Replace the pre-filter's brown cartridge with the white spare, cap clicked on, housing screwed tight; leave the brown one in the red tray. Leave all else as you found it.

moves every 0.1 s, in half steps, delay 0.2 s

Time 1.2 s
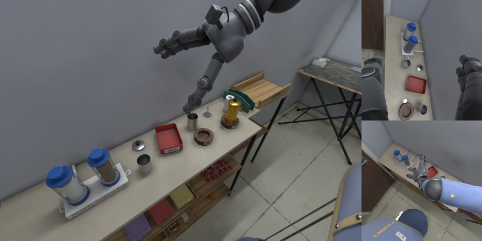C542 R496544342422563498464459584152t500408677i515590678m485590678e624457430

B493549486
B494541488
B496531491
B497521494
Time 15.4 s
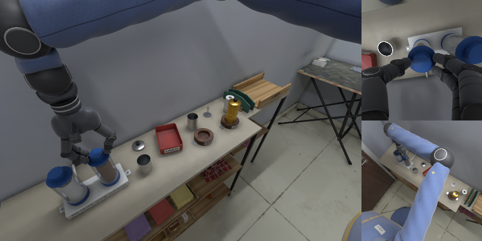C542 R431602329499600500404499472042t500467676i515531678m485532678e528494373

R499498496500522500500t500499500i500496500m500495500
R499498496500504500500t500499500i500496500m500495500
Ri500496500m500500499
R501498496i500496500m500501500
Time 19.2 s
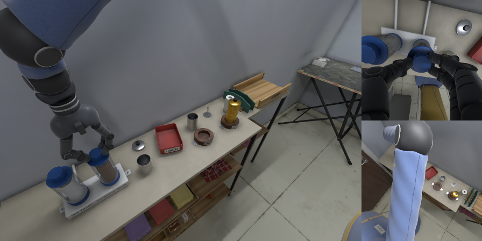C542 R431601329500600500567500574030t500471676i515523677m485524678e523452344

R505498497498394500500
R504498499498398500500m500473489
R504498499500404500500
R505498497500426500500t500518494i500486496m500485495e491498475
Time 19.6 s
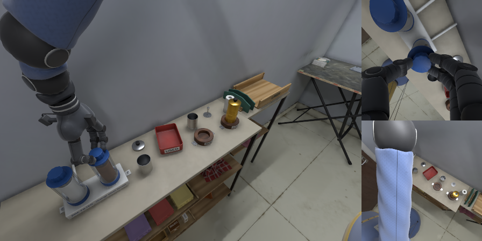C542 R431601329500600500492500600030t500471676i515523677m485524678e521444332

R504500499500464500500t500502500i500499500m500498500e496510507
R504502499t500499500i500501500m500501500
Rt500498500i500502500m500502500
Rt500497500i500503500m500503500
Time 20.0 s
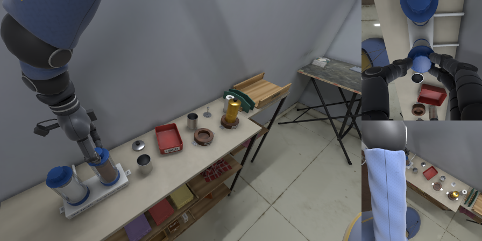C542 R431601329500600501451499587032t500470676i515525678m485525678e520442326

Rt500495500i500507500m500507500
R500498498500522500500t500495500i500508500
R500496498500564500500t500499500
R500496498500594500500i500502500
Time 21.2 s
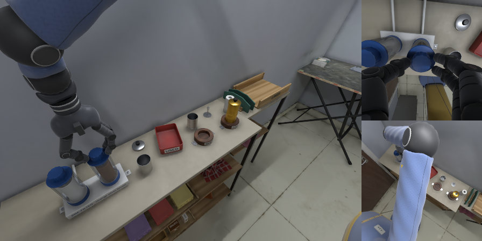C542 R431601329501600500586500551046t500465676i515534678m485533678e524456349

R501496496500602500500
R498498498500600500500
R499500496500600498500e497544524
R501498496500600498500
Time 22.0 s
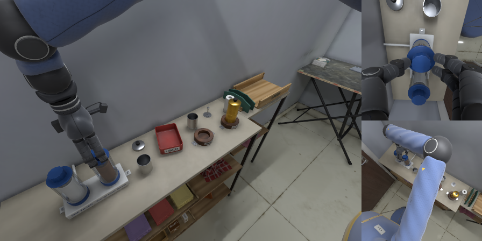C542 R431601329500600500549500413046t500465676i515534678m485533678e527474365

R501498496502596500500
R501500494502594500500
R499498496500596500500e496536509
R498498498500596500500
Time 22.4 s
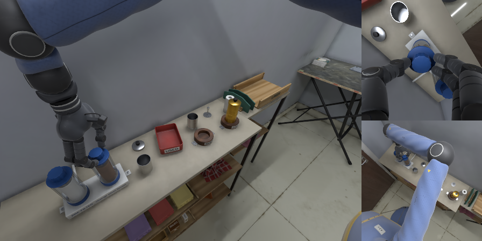C542 R431601329499600500476499403046t500465676i515534678m485533678e528483369

R500498498500594498500
R501500496500594498500
R499498496502596500500t500504500i500495500m500495500e497532505
R499498496502596500500
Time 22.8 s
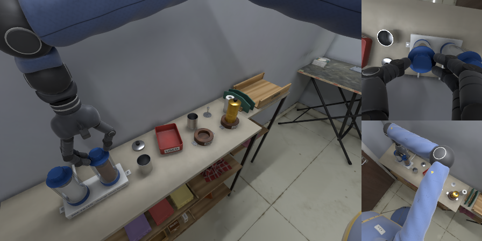C542 R431601329500600500417499445046t500465676i515534678m485533678e528491372

R501498496500582500500t500504500m500495500
R501498496500546500500t500504500i500496500m500495500
R501498496500514500500t500504500i500496500m500495500
Rt500499500i500496500m500499500
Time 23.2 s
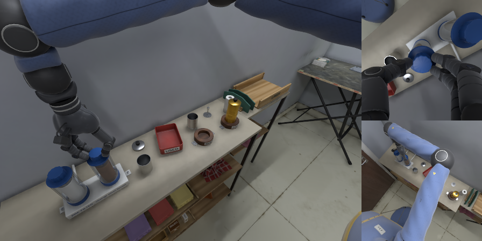C542 R431601329500600500400500507037t500469676i515529678m485528678e528498374

R499498496t500502500i500499500m500498500
Rt500515495i500490497m500488496
Rt500527489i500481493m500479492
R501498496500488500500t500533485i500476491m500474490e496478491
R499496496500452500500e496448483
R499496496500422500500t500526490i500481494m500479493e496446481
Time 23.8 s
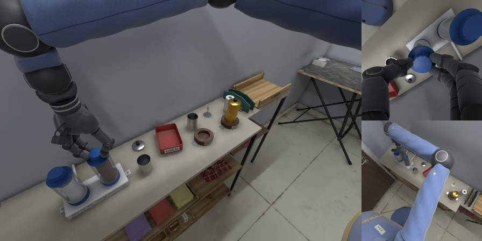C542 R431601329500600500400500509031t500472676i515525677m485526678e528498374

R499496496500408500500i500482494
R499496496500404500500t500530487i500479492m500476491
R501496496500404500500t500532486i500477492m500474491
R501496496500402500500e496466483
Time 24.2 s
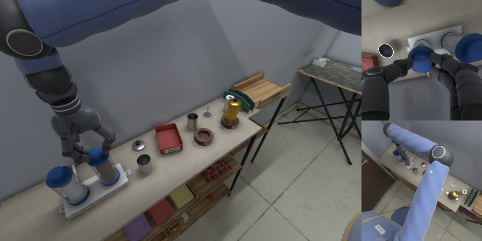C542 R431601329500600500409500459030t500472676i515525677m485526678e527487371

R499496496500402500500m500474490
R499496494500400500500
R501496494498402500500
R501496494498410500500
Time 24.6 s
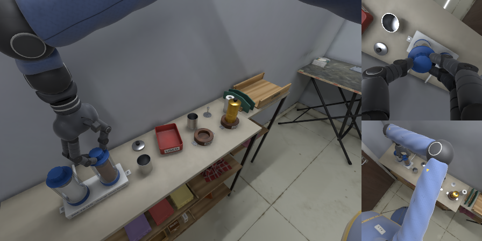C542 R431601330500600500460500408030t500472676i515524677m485525678e527480368

R501496494500416500500
R501496494500410500500
R501496494500404500500
R501496494500400500500
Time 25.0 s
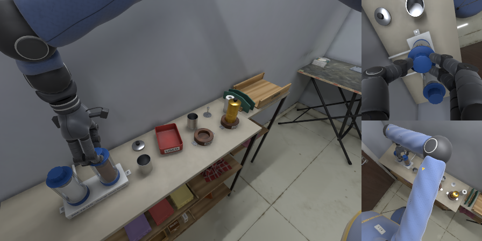C542 R431601330500600499529499404030t500472676i515524677m485525678e527473364

R503496495500398500500e493464468
R503496495498398500500
R503496495498396500500e490462461
R503496495500394500500
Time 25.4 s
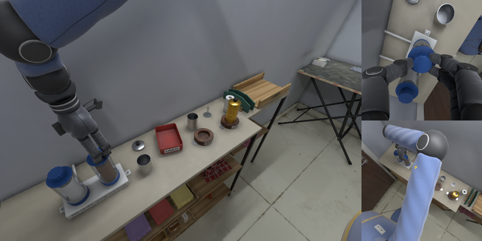C542 R431601330500600500587500451030t500472676i515524677m485525678e526465358

R505496495500394500500
R505496495498392500500
R505496497498392500500e488466452
R505496497500394500500
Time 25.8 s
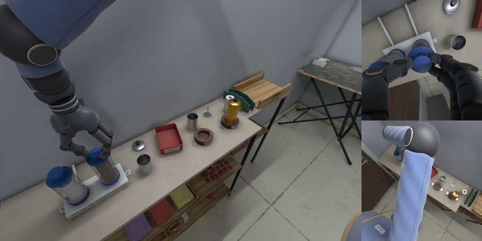C542 R431601329500600500596500529030t500472676i515524677m485525678e524456349

R505494497500394500500
R504494499500394500500
R504494499500394500500
R504494499500396500500
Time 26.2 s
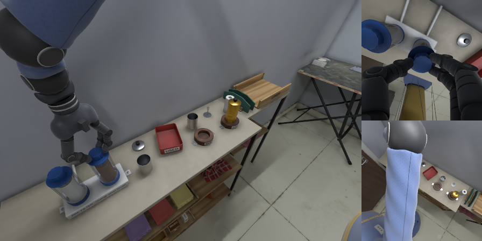C542 R431601329500600500544500590030t500472676i515524677m485525678e522447338

R504492501500402500500
R504492501498422500500e492494473
R502492500498460500500e495502495
R502498500500488500500e495508503
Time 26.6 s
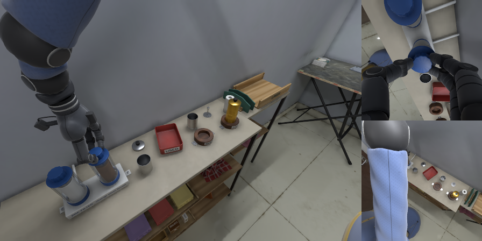C542 R431601329500600501467499595030t500472676i515524677m485525678e520441326

Rt500528489i500480493m500477492
Rt500523492i500484495m500482494
R501488496
R501468496e511498517
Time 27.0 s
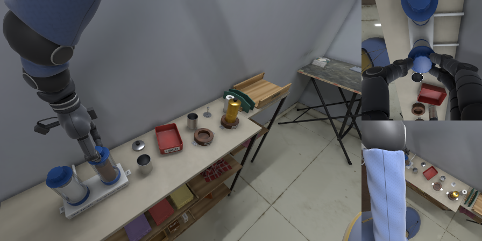C542 R431600329500600500451500587030t500472676i515524677m485525678e520441325

R501442496i500484494e525492534
R500416498t500525491i500483494m500480493e535486545
R500398500t500528489i500480493m500478492e538480539
R500394500t500531487i500478492m500475491e534468512
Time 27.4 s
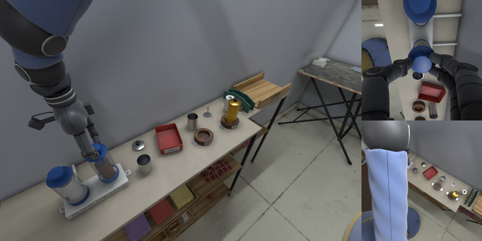C542 R431594329500600500451500587030t500472676i515525678m485526678e524439328

R500400492500504498500t500532486i500477491m500474490
R498416475500512498500
R494440454500526498500
R492472428500544498500e489512502
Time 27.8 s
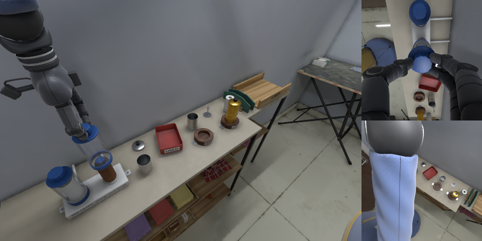C542 R431571329500600500452500588030t500472676i515525678m485526678e533430332

R490494408500558500500e475536519
R492504400500564500500e469540511
R494508402500562500500e464538496
R494518410500554500500e461538491
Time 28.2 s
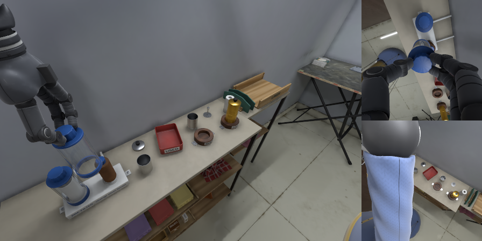C542 R430564314500600500482500598030t500473676i515525678m485526678e533430332

R495538431500540500500e460544497
R498566463500522500500
R501588486500508500500
R501598496
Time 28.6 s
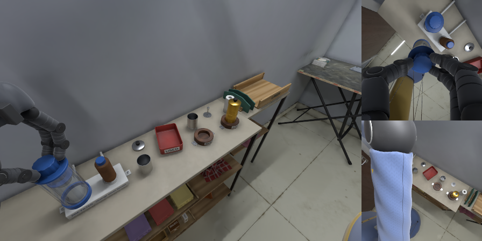C542 R428569296500600500522500597030t500473676i515525678m485526678e526438331

R502598498
R505598497e464576523
R503588497e470586534
R503568497e475572527
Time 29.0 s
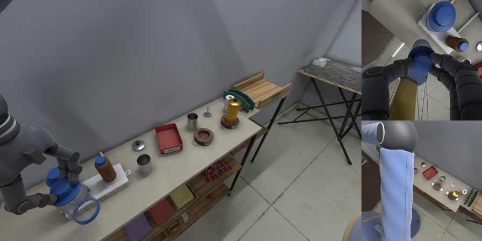C542 R428591294501600500526499597030t500473676i515525678m485526678e517451333

R502546498e483542511
R502528498
R503514497t500520493i500485495m500484495
R502504498t500503499i500497499m500497499
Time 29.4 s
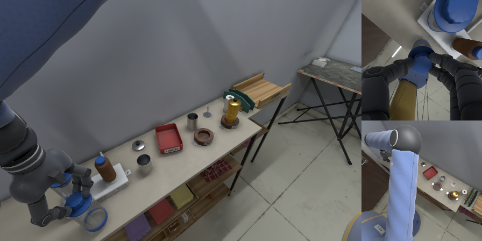C542 R428607294501600500526500597030t500473676i515525678m485526678e512465338

Rt500499500i500501500m500501500
Rt500498500i500502500m500502500
R500500498t500497500i500503500m500503500
Rt500494500i500507500m500507500
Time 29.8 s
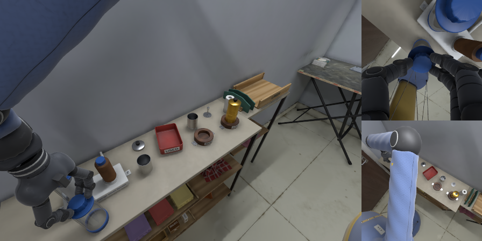C542 R428610294500600500526500597034t500470676i515526678m485527678e512466338

Rt500490500i500511500m500511500
Rt500494500i500508500m500508500
Rm500504500
hold
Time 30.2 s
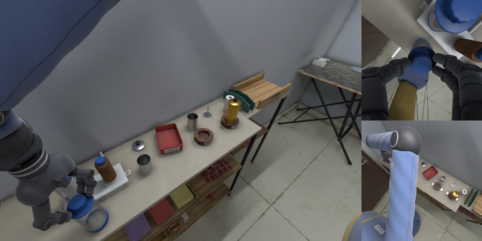C542 R428610294500600500526500597051t500462676i515535678m485536678e512467338

hold
hold
R502496500
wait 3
R500490498
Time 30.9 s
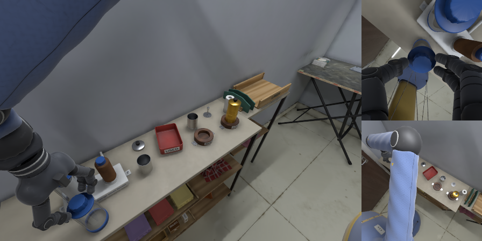C542 R428610295500600500526500597054t500461676i515537678m485538678e512466339

R502480500t500504500i500496500m500495500
R503460513i500495500m500494500
R503448531t500505500i500495500
R507462561t500504499m500497499
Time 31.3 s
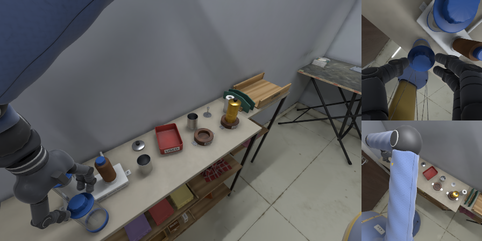C542 R428607295500600500526500597050t500463676i515535678m485535678e512465339

R509488586t500512497i500491498m500490497
R509498596t500503500i500498500m500497500
R509500596t500497502i500502501m500502501
R509502586t500494502i500504501
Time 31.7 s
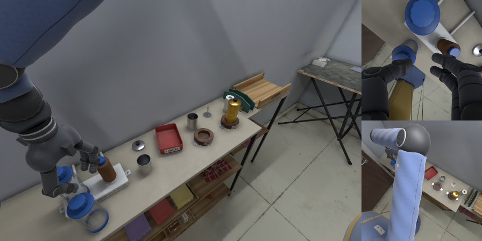C542 R429601310500600500526500597033t500472675i515528677m485527677e519460345

R509510570
R504524538t500499500
R502538511
R499538496
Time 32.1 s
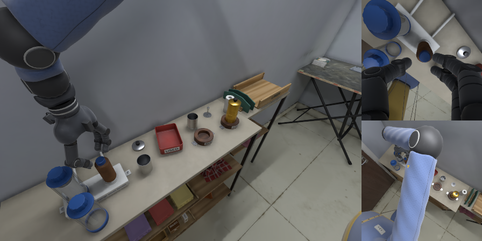C542 R431603329500600500526500597041t500467677i515531678m485531678e524461353

R499526494
R501512496
hold
hold
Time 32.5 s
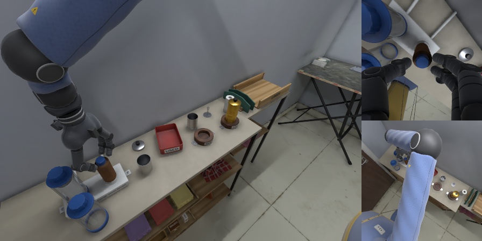C542 R431610329500600500526500597042t500467677i515531678m485531678e522466354

Rt500505500i500495500m500495500
hold
Rt500505500i500495500m500495500
Rt500505500i500495500m500495500
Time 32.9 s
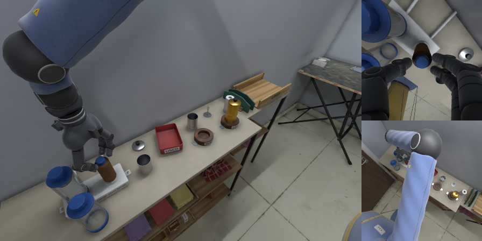C542 R431610329500600500526500597037t500470677i515529678m485529678e522466355

Rt500505500i500495500m500495500
Rt500505500i500495500m500495500
Rt500505500i500495500m500495500
Rt500500499i500495500m500495500
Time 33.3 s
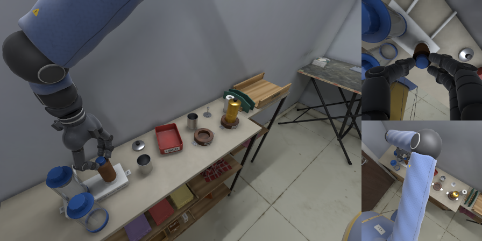C542 R431610329500600500526500597025t500475677i515523678m485523678e522466355

Ri500499500m500495500
Rt500507498i500495499m500496499
R501498496t500521493i500487495m500488495
Rt500531487i500478491m500480491
Rt500524489i500482492m500484493
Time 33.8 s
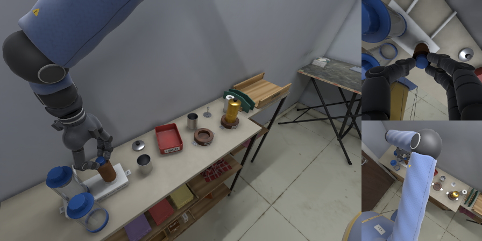C542 R431610329500600500526500597019t500477676i515520678m485518678e522466355

Rt500526488i500479491m500482492
Rt500528487i500478491m500481492
Rt500528486i500477490
Rt500531484i500475489m500478490
R500494498i500474489
R500488498
R500482500t500531484
R500478500
R502480498
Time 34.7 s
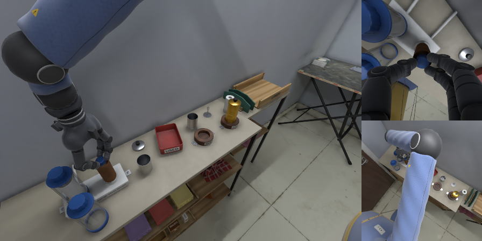C542 R431610329500600500526500597016t500479676i515520678m485517677e522466354

hold
hold
hold
R499498496
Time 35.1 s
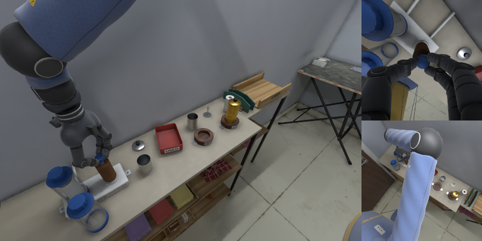C542 R431607329500600500526500597016t500480676i515520678m485517677e523464354

hold
R499498494
hold
hold
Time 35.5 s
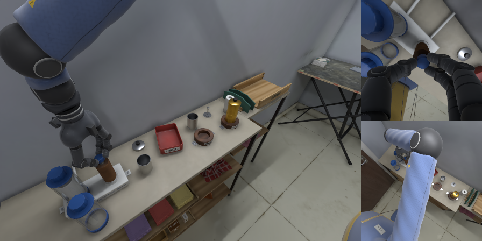C542 R431607329500600500526500597016t500480676i515520678m485517677e523464354

hold
R513482489t500526488i500478490m500482492
R528470476t500521491i500482492m500486494
R548492460t500518493i500484494m500488496e513486505
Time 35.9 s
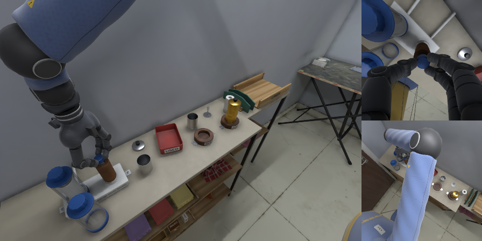C542 R431607328500600500526500597016t500480676i515520678m485517677e523464354

R565528447t500516494i500485494m500489496e508504512
R568548444t500514495i500486495m500490496
R563556449t500513495i500487495m500491496
R548570460m500492497
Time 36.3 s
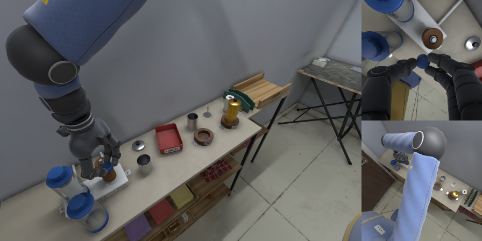C542 R443609319500600501526499597017t500479676i515520678m485517678e526461356

R531580472t500512496i500488496
R516590483m500493498
R506596491t500511496
R501580496i500489496e474562498
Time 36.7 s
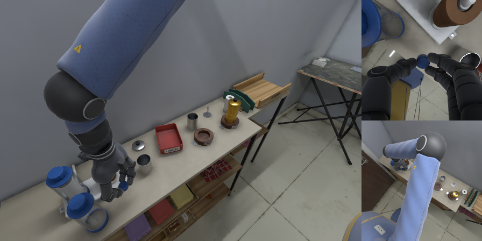C542 R452626312500600501526499597017t500479676i515520678m485518677e524470359

R500558498e482544498
R503536497
R503520497t500508497i500492497m500495498
R500508498t500503499i500497499m500498499
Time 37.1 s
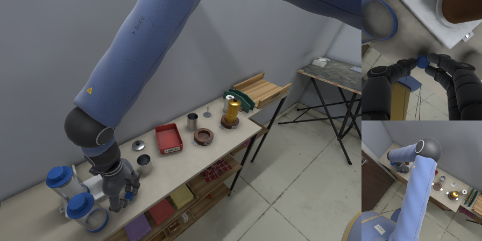C542 R452643311500600500526500597018t500479676i515520678m485518678e518483359

Rt500499500i500501500m500501500
Rt500498500i500502500m500502500
R500498498t500497500i500503500m500503500
Rt500496500i500504500m500504500
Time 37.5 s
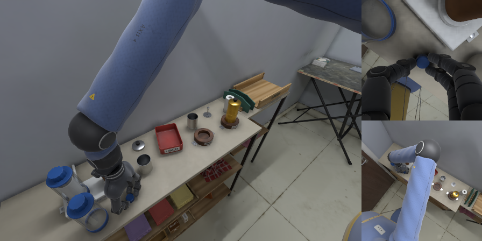C542 R453645311500600500526500597021t500477677i515522678m485519678e517485359

Rt500491500i500510500m500512500
Ri500508500
Ri500505500m500507500
hold
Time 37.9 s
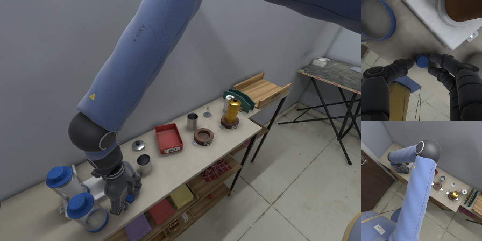C542 R453645311500600500526500597035t500470677i515529678m485527678e518485359

hold
R500498500
hold
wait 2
R500492498
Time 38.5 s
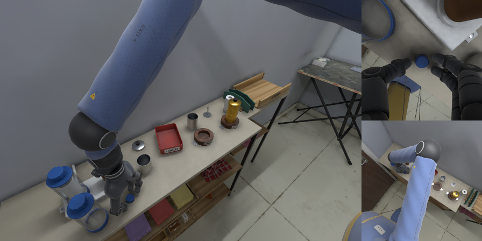C542 R453645312500600500526500597042t500467677i515532678m485531678e518485359

R500480498t500496500i500504500m500504500
R500452500502500502500t500489500i500511500m500511500
R497428503502498509500
R495432511506496520500m500507500
R491448521507494532500
